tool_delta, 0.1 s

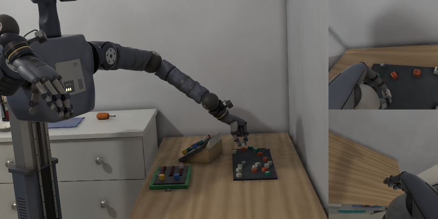R -286 233 1179, 0 100 0, 85 0 -52, 96, tips 15 -12 123, 21 106 124, 4 106 125, -13 107 122, -28 104 102. L 283 604 2077, 13 97 -21, -86 1 -51, 5, tips 15 -32 124, 16 -60 125, 7 -44 70, -10 -41 62, -22 -39 57. Base. Camera 675, -2 21 98, 100 7 0

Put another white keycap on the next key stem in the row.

R500501500 L509523503491501531495t500496499i501504499m500500500r500500501l500500500 B500500500
